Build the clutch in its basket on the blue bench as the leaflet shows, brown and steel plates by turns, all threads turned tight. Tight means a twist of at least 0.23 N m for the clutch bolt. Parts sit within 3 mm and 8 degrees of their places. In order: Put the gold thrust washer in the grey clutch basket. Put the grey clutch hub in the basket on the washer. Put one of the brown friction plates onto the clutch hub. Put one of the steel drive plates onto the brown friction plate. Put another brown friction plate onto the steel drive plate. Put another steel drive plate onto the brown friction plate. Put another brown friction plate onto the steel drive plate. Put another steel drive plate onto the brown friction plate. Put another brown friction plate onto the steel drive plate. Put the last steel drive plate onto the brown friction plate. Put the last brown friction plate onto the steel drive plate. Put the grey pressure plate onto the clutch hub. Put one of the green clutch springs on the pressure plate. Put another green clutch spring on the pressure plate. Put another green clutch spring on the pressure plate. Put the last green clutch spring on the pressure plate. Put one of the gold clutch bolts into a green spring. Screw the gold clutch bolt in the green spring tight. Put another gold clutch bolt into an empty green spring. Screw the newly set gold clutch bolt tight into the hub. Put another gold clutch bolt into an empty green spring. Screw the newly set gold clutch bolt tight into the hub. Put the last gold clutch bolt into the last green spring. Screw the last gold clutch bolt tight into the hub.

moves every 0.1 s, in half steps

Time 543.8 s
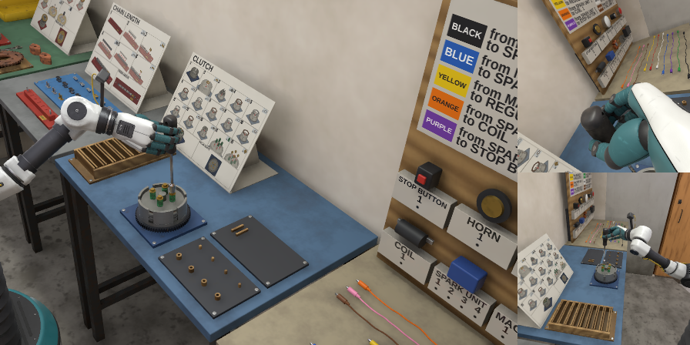C534 R458677549570541559567493426025t516527624i521566625m505567625r488565621l472564609e348702506

Rt501528490i499484494m500490496r500497499
hold
hold
hold
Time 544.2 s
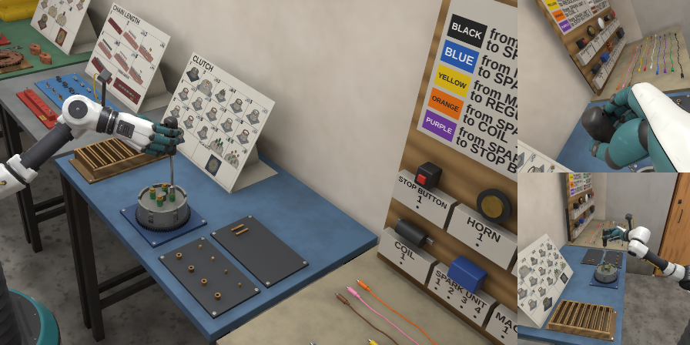C534 R458678549572541556564493424025t516527624i521566625m504567625r488565621l472564609e347703509

R495496504500512500500
R494496506500524500500
R496496507500528500500
R497496505500526500500
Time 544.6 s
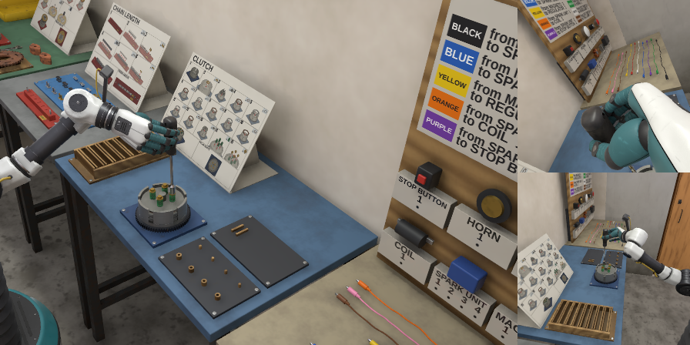C534 R458678549579541545551493415025t515527624i521565625m504567625r488565621l472564609e347705519

R498496503500526500500
R498496503500526500500
hold
hold
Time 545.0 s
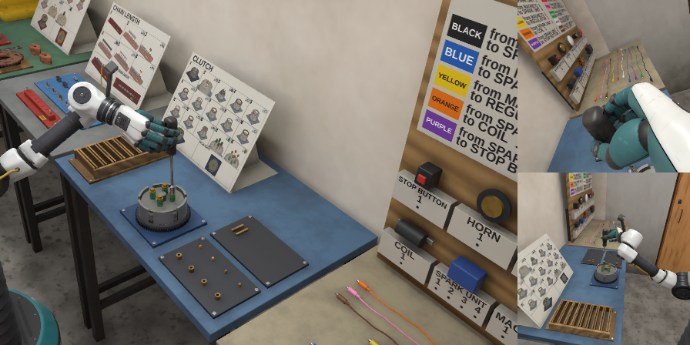C534 R458677549584541534540494409025t514528624i521566625m504568625r488566621l472564609e347705528

R496496500498504499500
hold
R497496501500502500500
hold
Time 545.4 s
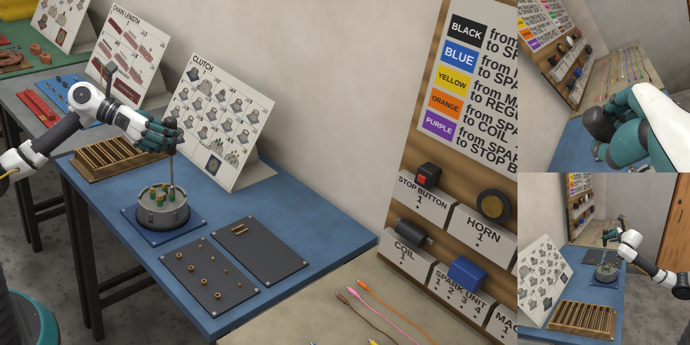C534 R458677549585541534540494408025t514528624i521566625m504568625r488566621l472564609e347705529

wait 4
R496496500
hold
hold
hold
R497496501498512499500
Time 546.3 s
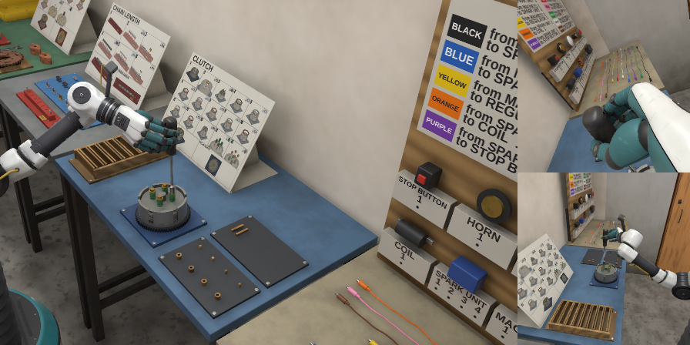C534 R458677549585541533539493408025t514528624i521566625m504568625r488566621l472564609e347705528

R496496502498520499500
R495496504500516500500t504527490m500488495r501495499
R496496502
Rt505525491r501493498
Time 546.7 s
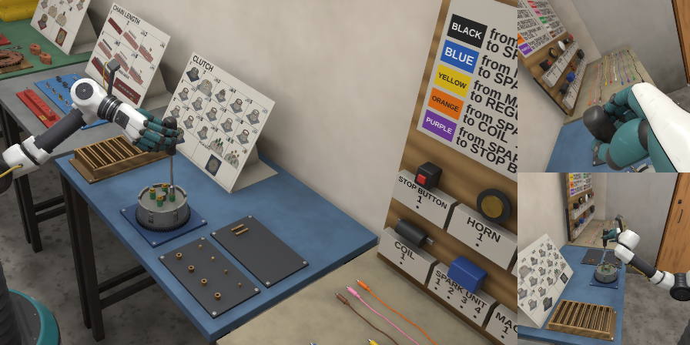C534 R458677549587541527532494406024t513528623i522566625m504569626r488567622l472564609e348704533

hold
R496496500498504499500
hold
R497496501500500500500
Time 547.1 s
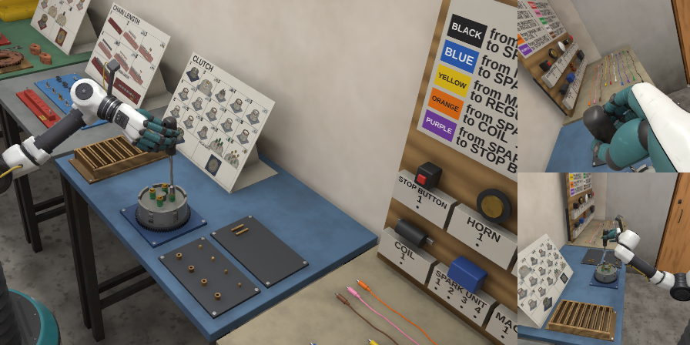C534 R458677549587541527532493406025t514528623i522566625m504569626r488567622l472564609e347704533

R498496499500492500500
R498494496500486500500t506525492i498483495
R498492496501486498500
R497490498499488497500
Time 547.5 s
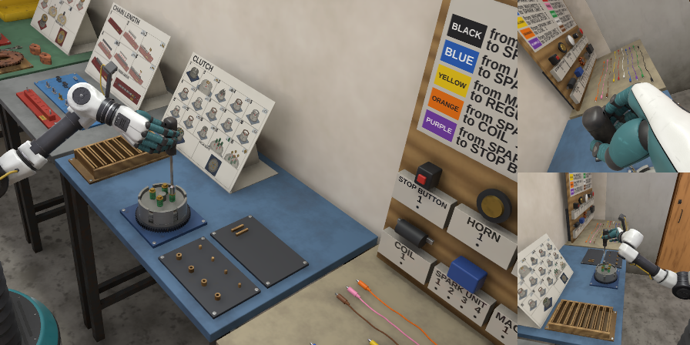C534 R458677548584541536542494409025t514527624i520566625m504568625r488566621l472564609e347705527

R497490501498490499500t505527491i500484495
R496490502500490500500
R494488501500490500500
R496488500501488498500
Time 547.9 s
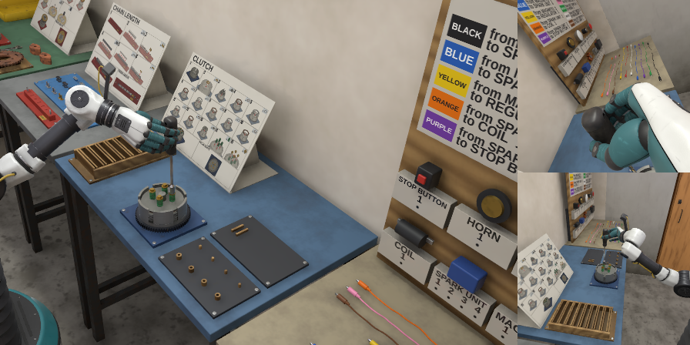C534 R458677549581541542549493413025t515527624i521565625m504567625r488565621l472564609e347705523

R497486498501488498500
R496494500500488500500
R497494501500490500500
R497496501500492500500t501529490m501491496r500499500
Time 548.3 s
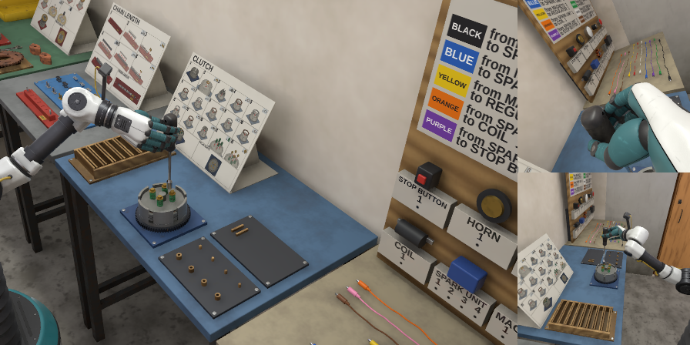C534 R458675549577541549556493417024t517527624i521565625m504566625r488563621l472564609e348704518

hold
hold
hold
R504486505500498500500
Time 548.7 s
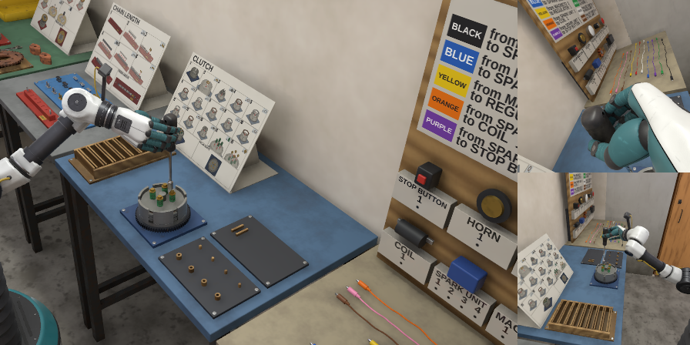C534 R458675549577541550557493418024t517527624i521565625m504566625r488563621l472564609e348704516

R511476509500496500500
R516470512500496500500
R517474513t500528490r500497500
R511482509
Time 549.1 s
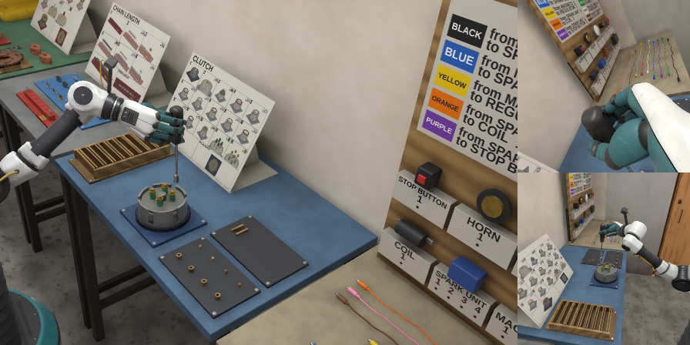C534 R462671551575541551559493419024t516527624i521565625m504567625r488563621l472564609e352702519

hold
hold
Rr501496499
R497494501
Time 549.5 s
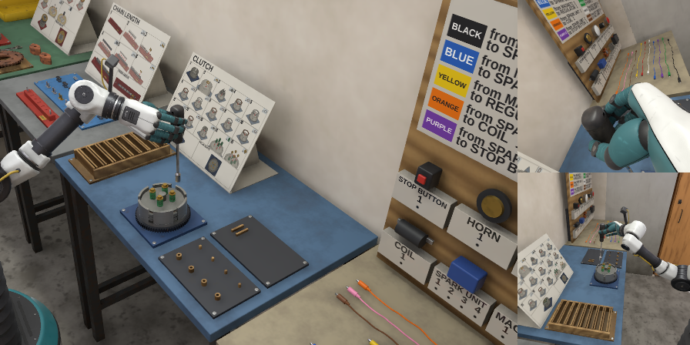C534 R462671551575541551559493419025t516527624i521565625m504567625r488563622l472564609e353702520

R499486509494496501500
R503476521489492502500
R510478547477482502500
R519486571467474503500
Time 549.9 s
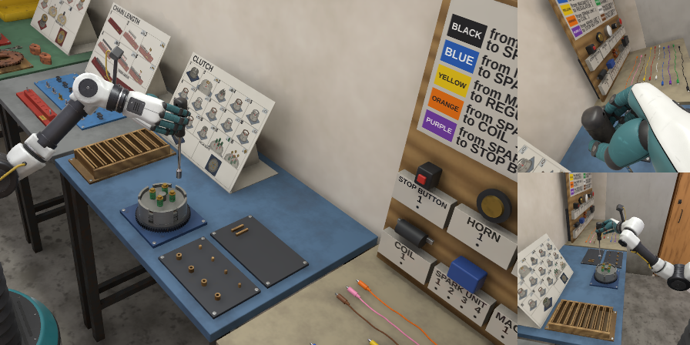C534 R464668558570548553566485426025t516527624i521565625m504567625r488563622l472564609e355700525

R518494583460470503500t499528490
R516498583460468503500
R511504580460468503500
R507510578460468503500
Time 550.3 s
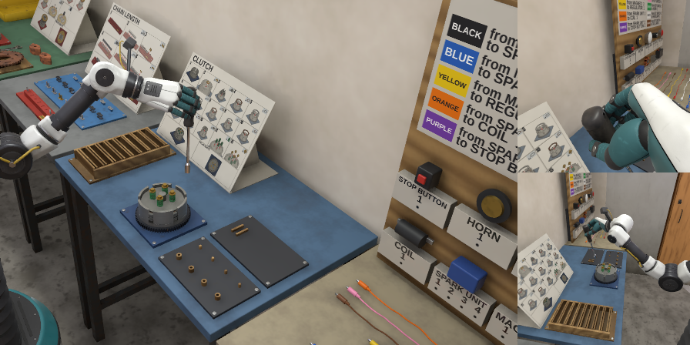C534 R467670575556565550581469450025t516527624i521565625m504567625r488563622l472564609e359695539

R504518576457468504500
R501526574457468504500
R495534571459468505500
R491542566459468505500
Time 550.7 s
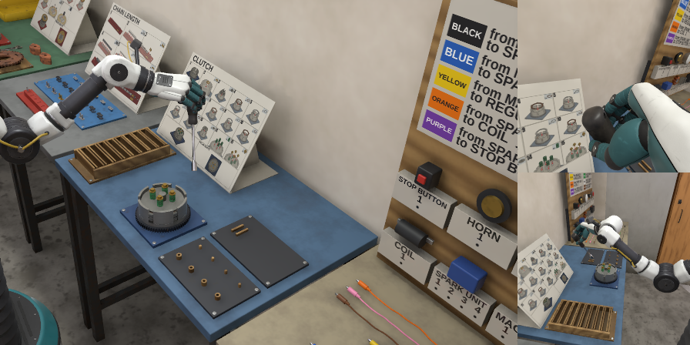C534 R467677590543581540590461482025t516527624i521565625m504567625r488563622l472564609e360691550

R490552560458468502500
R488564556458468502500
R484572551460468503500
R480578546459468505500
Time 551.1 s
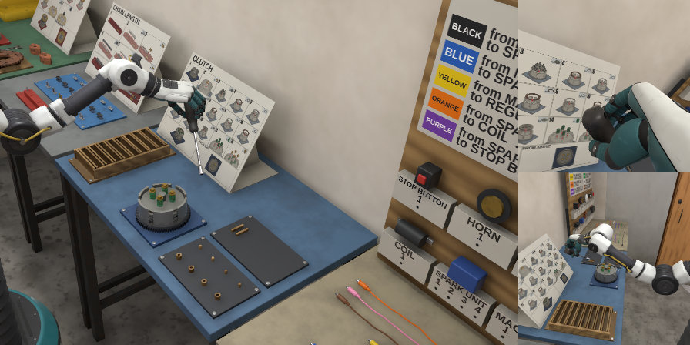C534 R464693601533592522592463515025t516527624i521565625m504567625r488563622l472564609e358689557

R480582539459468505500
R480584532460468503500
R478588527460468503500
R476590523457468504500
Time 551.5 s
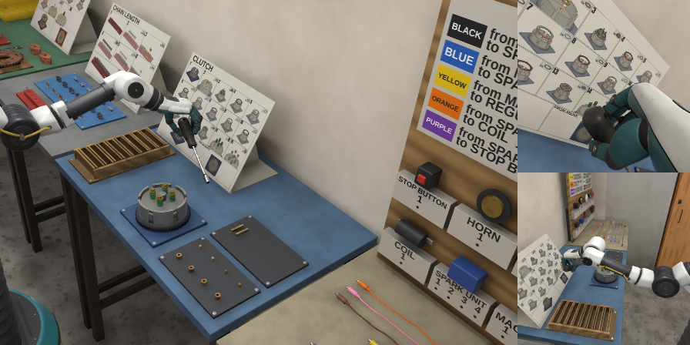C534 R460712607528596501585475546025t516527624i521565625m504567625r488564622l472564609e356688561

R476588516457468504500
R476586508460470503500t498528490m500491497r500495498
R476588501461470501500
R477586499465472504500
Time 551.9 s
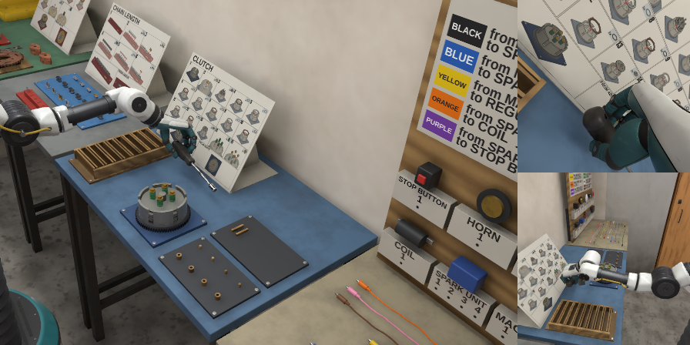C534 R456732607528594479573494568025t515527624i521565625m504567625r487564622l472564609e355687563

R484572499477482502500
R493556500490492501500
R494540501
R497524501
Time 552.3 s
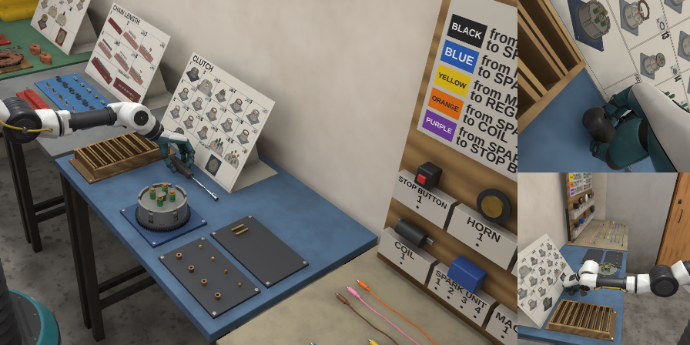C534 R454744607528592474569500573025t514527624i521565625m504567625r487564622l472564609e357685564

R496512500
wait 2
Rt500522493i500489497m500493497r501496499
Rt500508498i500496499m500498499r500499500
Rt500499500i500501500m500501500r500501500l500501500
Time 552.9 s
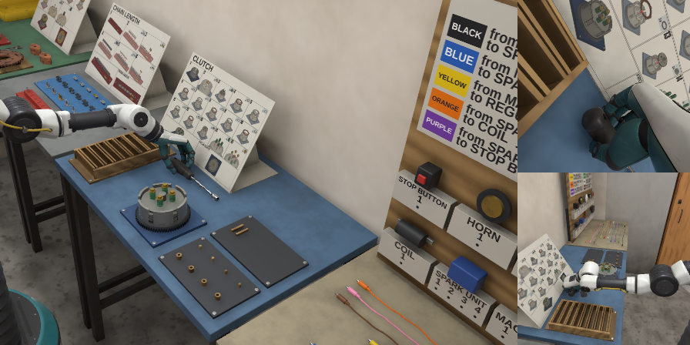C534 R455744607529592474569499573026t514525624i520565625m504567625r487564622l472564609e357685565

Rt500497500i500504500m500503500r500503500l500504500
Rt500496500i500506500m500505500r500505500l500506500
R496504500t500488499i500516500m500512500r500511500l500513500
Rt500488500i501519501m500510500r500512500l500513500
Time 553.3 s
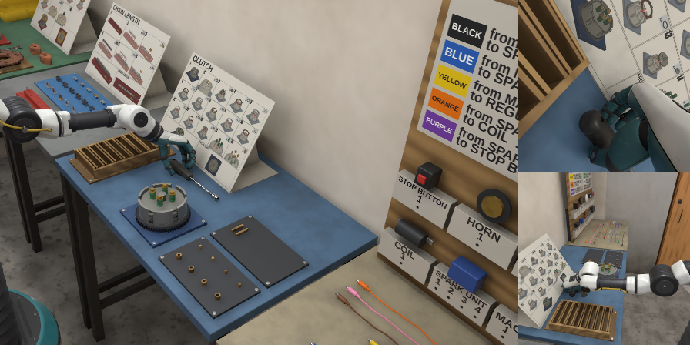C534 R455744607529592474569499573043t514516624i520572624m504576625r487573622l472574609e357685565

Rt500494500i501519501m500506500r500510500l500510500
Rt501500500i502513500l500505500
Ri502509500
Ri502505500
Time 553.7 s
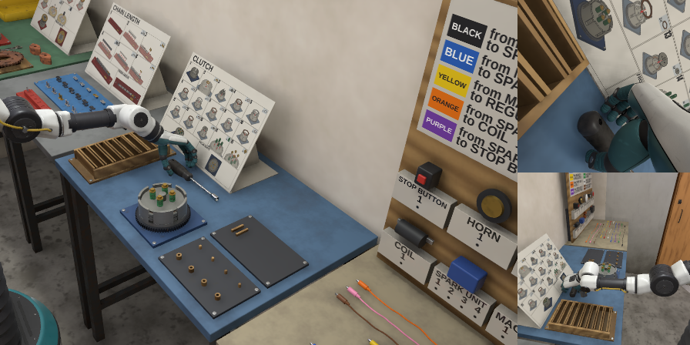C534 R455744607529592474569499573054t515514624i521586625m504579625r487580622l472581609e357684565

Ri501502501
R496500500i501500501
R496486500i501499501
R496468500i501498500
R496444500i500495500
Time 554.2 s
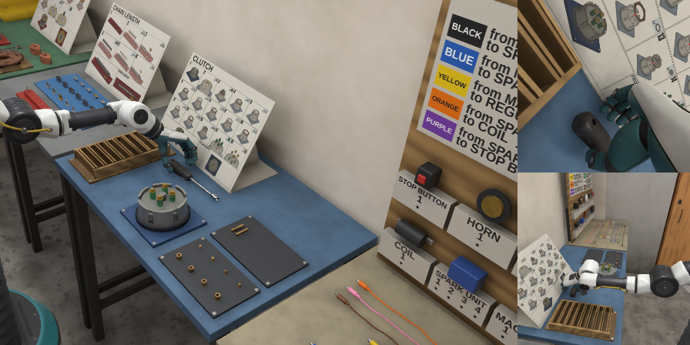C534 R455740607528592474569500573053t515514624i522584625m504579625r487580622l472581609e356685564

R494428498i499495500
R486418491i499496500
R479416484
R479428484
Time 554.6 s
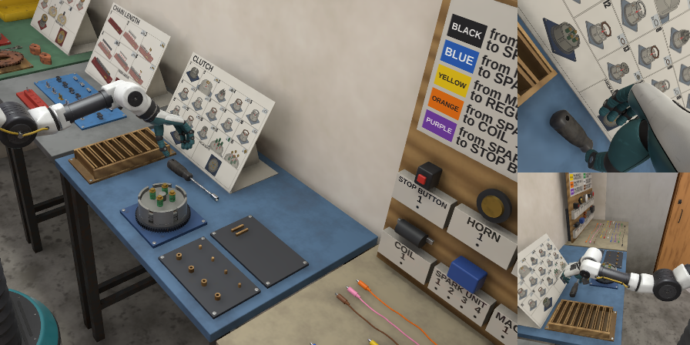C534 R452724605528592474569499573051t515514624i521580625m504579625r487580622l472581609e353688564

R483444489
R490472494
R497488498
hold
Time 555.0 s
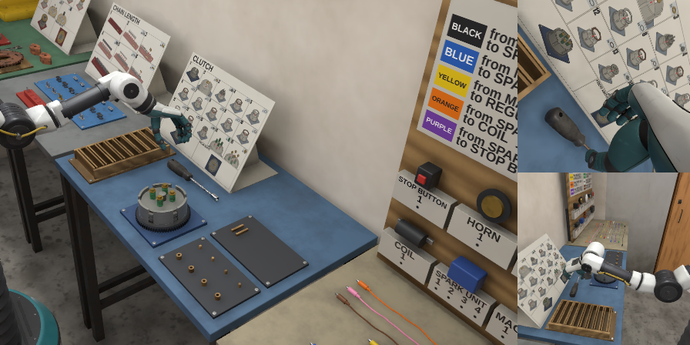C534 R451719604528592474569500573051t515514624i521580625m504579625r487580622l472581609e353689564

hold
hold
hold
hold
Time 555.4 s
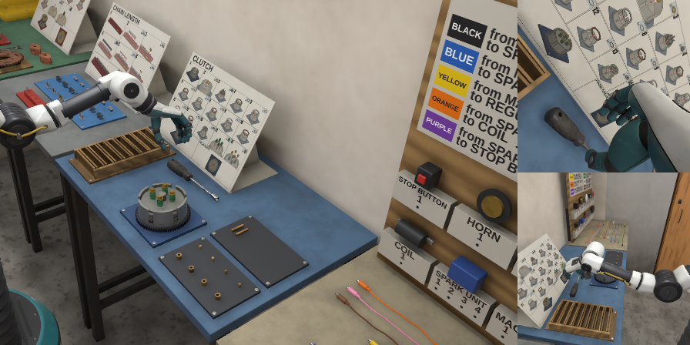C534 R451719604528592474569500573051t515514624i521580625m504579625r487580622l472581609e353689564

hold
hold
hold
hold
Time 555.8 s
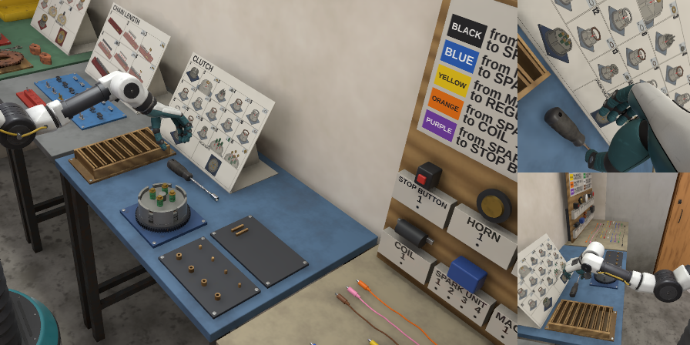C534 R451719604528592474569500572051t515514624i521580625m504579625r487580622l472581609e353689564

done
